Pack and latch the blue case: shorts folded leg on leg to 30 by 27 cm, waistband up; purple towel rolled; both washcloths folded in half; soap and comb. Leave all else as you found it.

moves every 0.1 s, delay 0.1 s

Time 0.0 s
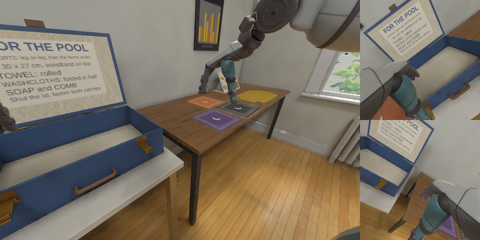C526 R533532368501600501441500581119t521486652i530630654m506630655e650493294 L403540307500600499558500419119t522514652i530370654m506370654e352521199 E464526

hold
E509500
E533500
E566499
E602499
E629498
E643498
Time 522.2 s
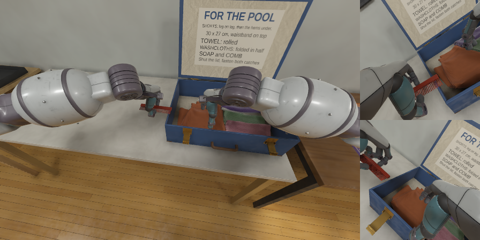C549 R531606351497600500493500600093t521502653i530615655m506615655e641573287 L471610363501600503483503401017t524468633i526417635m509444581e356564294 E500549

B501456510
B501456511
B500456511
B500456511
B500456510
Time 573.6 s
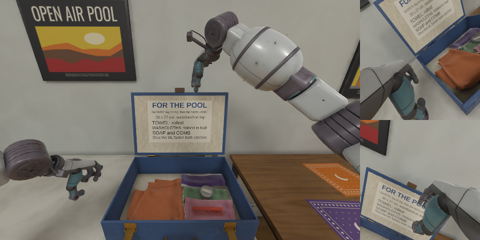C520 R519514416483597516501484599053t521521653i530595655m506595655e601532321 L405612354500600500482500402030t524477634i524407636m509446593e329556238 E500520

R474491536 L479500496
R476493538 L478500496
R478494538 L478499496500499501500
R480497539 L477499496
R483499539502500500500 L476500496500499500500
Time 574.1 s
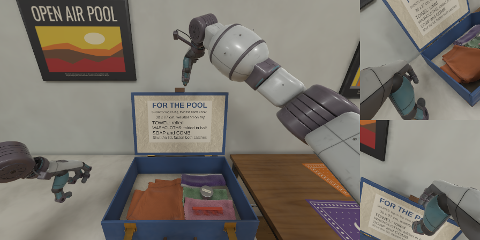C520 R507509434483597516501484599053t521521653i530595655m506595655e579525327 L394612352500600500484500401030t524477634i524407636m509446593e328553230 E500520

R487502540e458484501 L475500496
R491505538 L475500496
R493507534 L478500497
R495509527 L482500498
R497507521 L487500499
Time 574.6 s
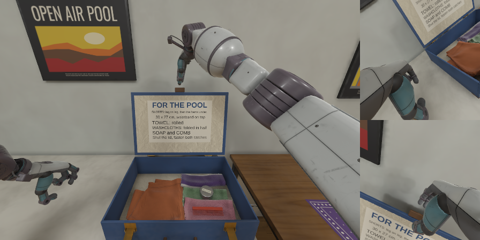C520 R501510453482597516501484599053t521521653i530595655m506595655e555516328 L382612350500600500485500401030t524477634i524407636m509446593e327550222 E500520

R500504512
R501501505 L497499500
hold
hold
hold
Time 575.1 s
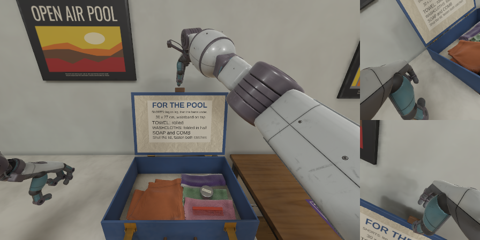C520 R500511458483597517501483599053t521521653i530595655m506595655e546513327 L379612350500600500485500401030t524477634i524407636m509446593e327549221 E500520

R500502500t500502500i500499500m500499500
R500505499t500506499i500496499m500498499
R502508498t500503500i500497500m500497500
R503510498t500503500m500498500 L501500500
R502513498t501507499i500495500m500497500
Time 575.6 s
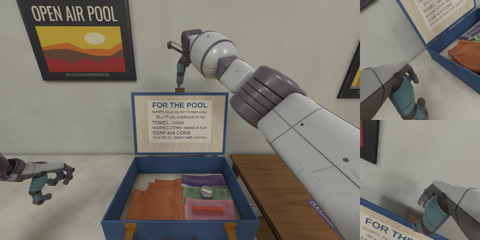C520 R500513458483597518501482598047t521525653i530592654m506593654e550516328 L379612350500600500485500401030t524477634i524407636m509446593e327549221 E500520

R501514498t500502500i500498500
R500513497t500499500m500499500
R500512497t500502500i500498500m500498500
R500509498t499500500i500499500m500499500
R499507499t500499500i501500500m499500500
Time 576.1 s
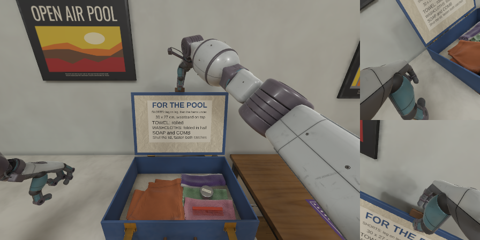C520 R501519457483597518501482598042t522527653i530589655m506590654e557523329 L379612350500600500485500401030t524477634i524407636m509446593e327549221 E500520

Rt500505499i500496499m500498499
Rt500500501i500499500m500499500
Rt500501500
Rt500506499i500496500m500498500
R501500500t500499500i500500501m500498500
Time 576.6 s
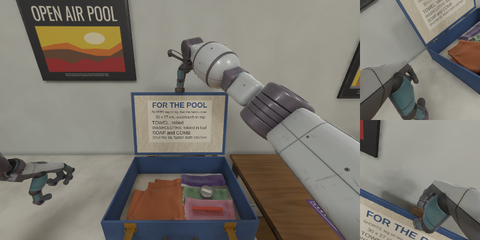C520 R501521457483597517501482598038t521529653i530587654m506589654e558524330 L379612350500600500485500401030t524477634i524407636m509446593e327549221 E500520

Rt500504500i500498500m500499500
Rt500496501i500502500
R501500500
Rt500497500i500502500
hold
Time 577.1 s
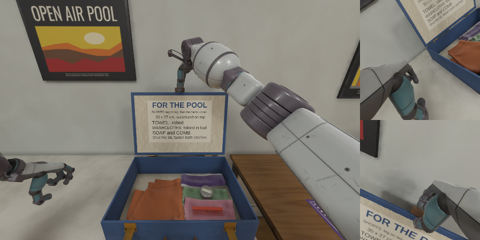C520 R501521457483597517501482598036t522530653i530586654m506587654e558524330 L379612350500600500485500401030t524477634i524407636m509446593e327549221 E500520

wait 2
Rt500503500i500498500m500497500
Rm500500501
Rt500501500i500499500
Rt500501500m499500500
Rt500504499i500497499m500498499
Rt500501500i500499500m500498500
Rt500499500m500499500
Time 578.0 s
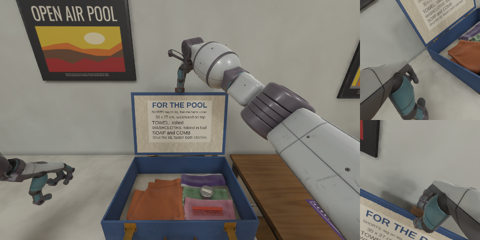C520 R501521457483597517501483598031t522533653i530584654m506585654e558524330 L379612350500600500485500401030t524477634i524407636m509446593e327549221 E500520

Rt500502500i500499500m500499500
Rt500499500i500499500m500499500
Ri501500500
Rt500504500i500497500m500498500
Rt500509498i500495499m500497499
Rt501511498i499493499m500496499
Rt500497500i500502500m500501500
Rt500497501i500501500m500500501
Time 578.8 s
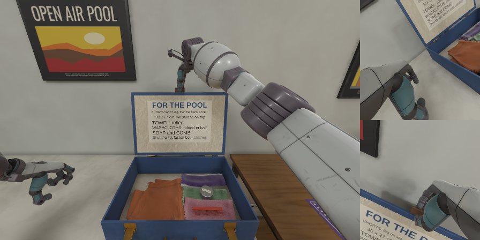C520 R501521457483597517501482598019t522540651i530579654m506581654e558524330 L379612350500600500485500401030t524477634i524407636m509446593e327549221 E500520

Rt499494502i500502501
Ri500502501m500501500
Rt500503500i500498500m500498500
Rt500501500i500499500
Rt500503500m500499500
Rt500506499i500496499m500498499
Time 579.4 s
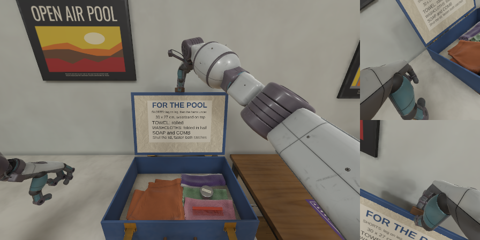C520 R501521457483597517501482598022t522537653i530580654m506580655e558524330 L379612350500600500485500401030t524477634i524407636m509446593e327549221 E500520

Rt500501500i501500500m500499500
Rt500503500i500498500m500498500
Rt500498501i500501501m500500501
hold
Rt500503499i500498499m500498499
Rt500501500i500498500m500498500
Rt500503500i500496500m500495500
Rt500502500i500499500m500499500
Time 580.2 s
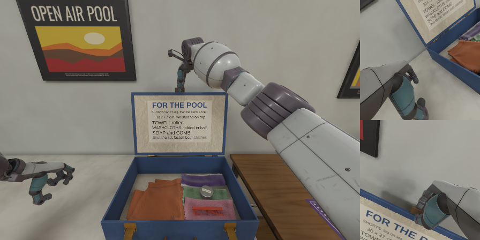C520 R501521457483597517501482598016t522541653i530577654m506578654e558524330 L379612350500600500485500401030t524477634i524407636m509446593e327549221 E500520

Rt499500500m500499500
Rt499500500i500499500m500499500
Rt500504499i500497500m500497500
Rt500501500i500500501m500499500
Ri500501500m500499500
Rt500503499i500498499m500498499
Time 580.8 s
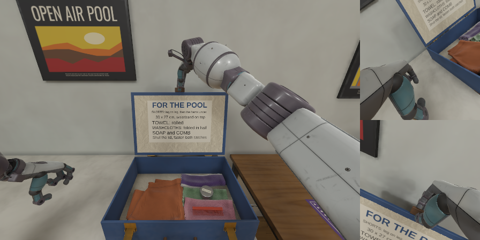C520 R501521457483597517501483598010t521544653i530575655m506574655e558524330 L379612350500600500485500401030t524477634i524407636m509446593e327549221 E500520

Rt501508498i500494498m500497499
Rt500500501i500499500m500499500
Rt500498500i500501500
R500500500t500502499i500498499m500499499
Rt501508497i500495498m500497498
Rt501509497i500494498
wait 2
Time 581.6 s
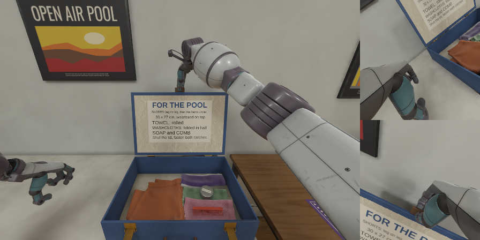C520 R501521457483597517501483598005t522547652i530572653m506572653e558524330 L379612350500600500485500401030t524477634i524407636m509446593e327549221 E500520

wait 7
R499499500
hold
hold
R499498496
R499497491501500500500
R500497486502500500500
R500496481503500500500e529508499
R499496478503500500500
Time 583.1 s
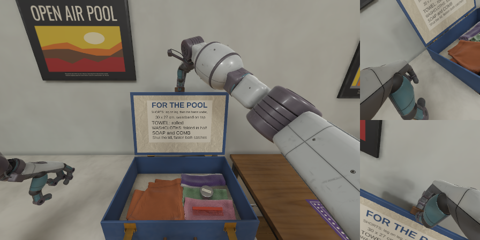C520 R501521453483597519501481598005t521547652i530572654m506572653e563526330 L379612350500600500485500401030t524477634i524407636m509446593e327549220 E500520

R499496475503499500500
R499497475503499500500
R499498474503500500500
R499498475503500500500
R499499475503500500500
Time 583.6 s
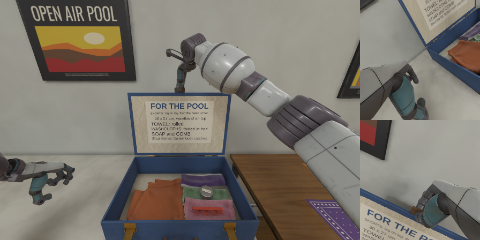C520 R501520441483595526501474597005t521547652i530572653m506572653e577532328 L379612350500600500485500401030t524477634i524407636m509446593e327549220 E500520

R499499475503499500500
R499500475503499500500e521506495
R499501475503500500500
R498501475503500500500
R499502475502500500500
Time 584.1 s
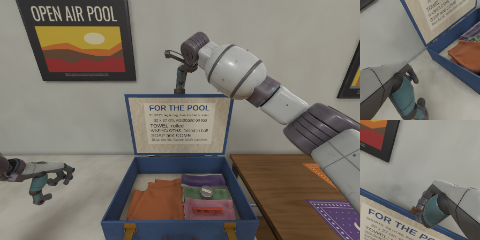C520 R501521429483593532501468595004t521547652i530572653m506572653e588536326 L379612350500600500485500401030t524477634i524407636m509446593e327549221 E500520

R498502475502499500500
R498503475503499500500
R498504476503500500500e515505495
R499504476503500500500e516504494
R498504476503500500500
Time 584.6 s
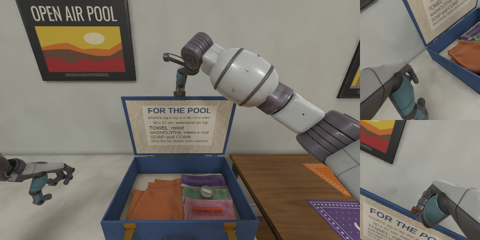C520 R500522417483591537501462593004t521547652i530572653m506572653e597540323 L379612350500600500485500401030t524477634i524407636m509446593e327549220 E500520

R498505476503500500500
R498506476503500500500
R498507476503500500500
R498507476502499500500
R498508477502499500500
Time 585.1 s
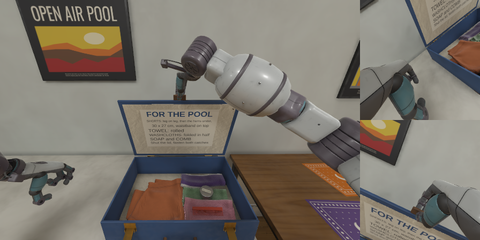C520 R500525405483589543501456590004t521547652i530572653m506572653e604544321 L379612350500600500485500401030t524477634i524407636m509446593e327549221 E500520

R498508478503500500500e510504495
R498509478503500500500e510505495
R498509478503500499500e510505495
R498509479502500500500e508506496
R498508482502500500500
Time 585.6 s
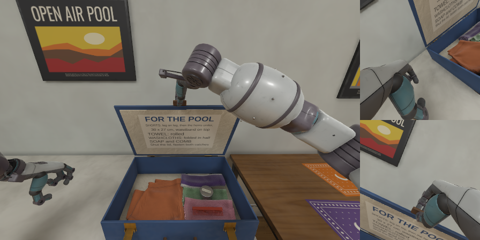C520 R500530394483586548501451587004t521547652i530572653m506572653e609547318 L379612350500600500485500401030t524477634i524407636m509446593e327550221 E500520

R498507486502500500500
R498505490t503507498m500498500
R498503495
hold
hold
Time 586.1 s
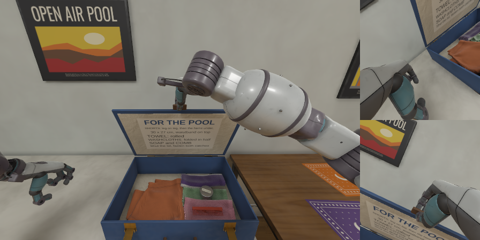C520 R500533388483585551501449586004t521547652i530571653m505572654e612550317 L379612350500600500485500401030t524477634i524407636m509446593e327549221 E500520

hold
R498500502
R498500503 B498500500
R498500505 B496500500
R498500507t504507498 B494500500
R498500509 B493500500
R498500511 B491500500
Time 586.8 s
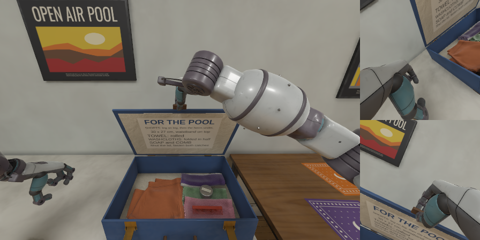C520 R500533390483585550501449586004t521547652i530571653m505572654e612550317 L379612350500600500485500401030t524477634i524407636m509446593e327549221 E500520

R498500513 B489500500
R498500515 B487500500
R498500516 B486500500
R498500517t504508498e497498502 B485500500
R498501518m501498499 B484500500
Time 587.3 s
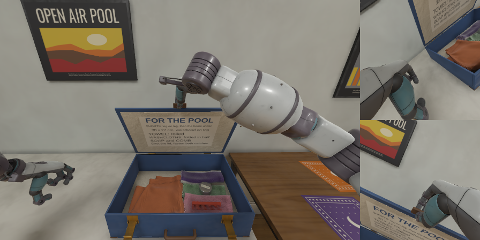C520 R500532396483585550501449586004t521547652i530571653m505572654e610550319 L379612350500600500485500401030t524477634i524407636m509446593e327549222 E500520

R498501518 B483500500
R498501519m500497499 B483500500
R498501519 B482500500
R498501519 B482500500
R498501519i499496499 B483500500
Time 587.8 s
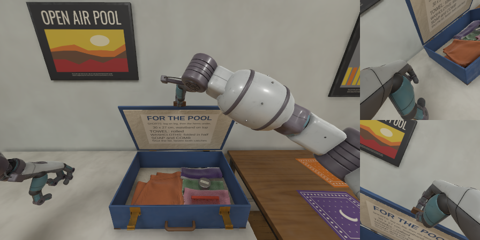C520 R500532405483585550501449586004t521547652i530571653m505572654e607550319 L379612350500600500485500401030t524477634i524407636m509446593e327549221 E500520

R498501518 B484500501
R498501518e495498502 B484500501
R498501517 B485500500
R498501516 B486500500
R498501515 B487500500
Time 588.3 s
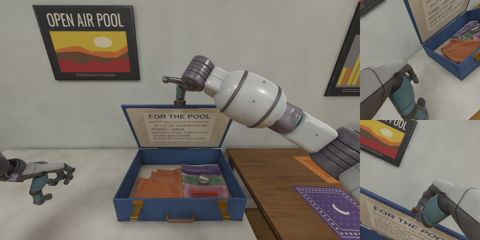C520 R500533413483585550501449586004t522547652i529571653m505572654e605550321 L379612350500600500485500401030t524477634i524407636m509446593e327550222 E500520

R498501513 B489500500
R498501511 B491500500
R498501510 B493500500
R498501508 B494500500
R498501506 B496500500
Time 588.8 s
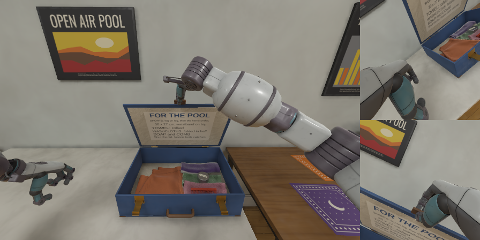C520 R500533417483585550501449586004t522547652i529571653m505571654e604550322 L379612350500600500485500401030t524477634i524407636m509446593e327550221 E500520

hold
hold
hold
R499501501 E500507
E500529
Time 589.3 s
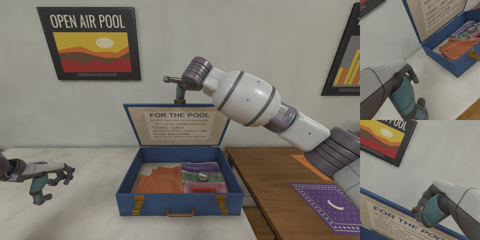C520 R500533418483585550501449586004t522547652i529571653m505571654e603550321 L379612350500600500485500401030t524477634i524407636m509446593e327550221 E500520

R499501501 E500558
E500581
E500585
Rt502509498 E500565
hold
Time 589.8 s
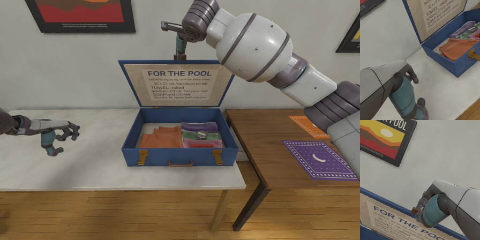C538 R501526419483585550501449586004t522547652i529571653m505571654e603543323 L379605352500600500485500401030t524477634i524407636m509446593e327543222 E500538

hold
hold
hold
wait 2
R499503499
R499506495501500500500
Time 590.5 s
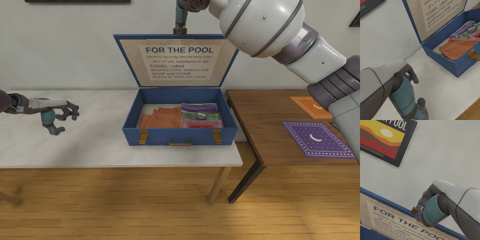C543 R500524420483585550501449586004t522547652i529571653m505572654e604542324 L379603353500600500485500401030t524477634i524407636m509446593e327541223 E500543

R498509490502500500500
R498512488503500500500
R498515485503500499500
R498516483503500499500
R498517482503500500500e510510494
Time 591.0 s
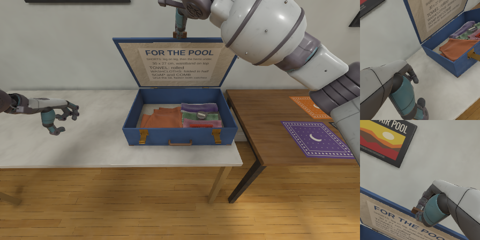C543 R500528414483582554501445583004t521547652i529571653m505572654e608547322 L379603353500600500485500401030t524477634i524407636m509446593e327541223 E500543

R498518483503500500500
R498518483503500500500
R497519483503500500500
R497519484502500499500
R497520484502500499500
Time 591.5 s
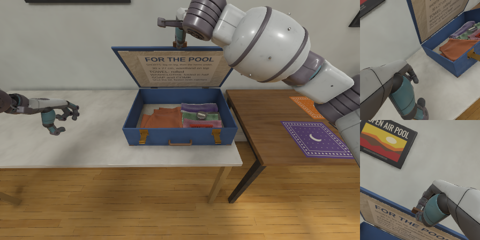C543 R500534405483579559501440580004t521547652i529571653m505572654e612551319 L379604353500600500485500401030t524477634i524407636m509446593e327541224 E500543

R498520485503500500500e508510494
R498521485503500500500
R498520486503500500500
R497521486502501499500
R497522486502500499500
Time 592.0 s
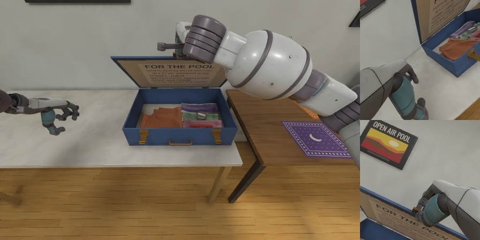C543 R500542396483575564501435576004t521547653i529571653m505572654e616557316 L379603353500600500485500401030t524477634i524407636m509446593e327541224 E500543

R497522487503500500500
R498522488503500500500
R498522488503500500500e505513494
R498523489503500500500e504512494
R497523489503500500500
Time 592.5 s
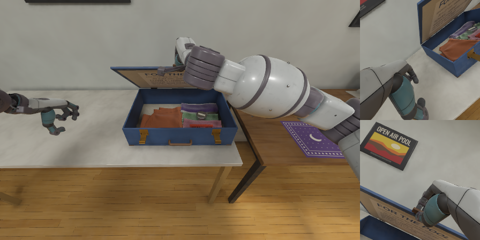C543 R500551387483571568501431572004t521547653i529571653m505572654e619564313 L379603353500600500485500401030t524477634i524407636m509446593e327541224 E500543

R497524489502501499500
R497524490502500499500
R497524491503500500500
R498524491503500500500e503515493
R498525491503500500500e502515493
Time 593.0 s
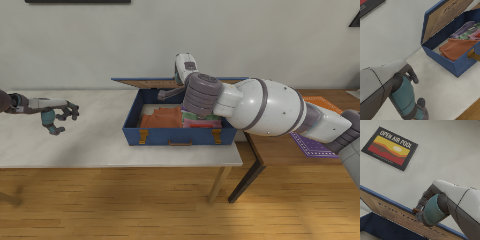C543 R500561380483567572501427568004t520547653i529571653m505572654e621572309 L379603353500600500485500401030t524477634i524407636m509446593e327541223 E500543

R498524492503500499500t503510497i501498500e501514494
R498524493503501499500e500515494
R498522495502501500500e500514495
R498517497502500500500
R498515499
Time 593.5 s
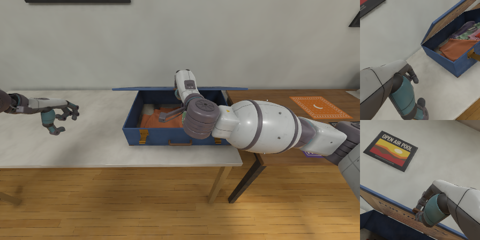C543 R500571374483562576501423563004t520546653i530571654m505572654e622579306 L379603353500600501485500401030t524477634i524407636m509446593e327541223 E500543

R498508502
hold
hold
hold
R498505503501500500500t504511496
R498508501
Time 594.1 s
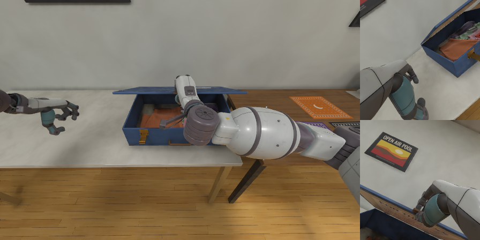C543 R500574373483562577501422563005t520546653i530571654m505572654e623581304 L379603353500600500485500401030t524477634i524407636m509446593e327541223 E500543

R498513498502500500500
R499515497504501500500
R499517495505501500500e500511494
R498518495505500499500
R498519495504500499500
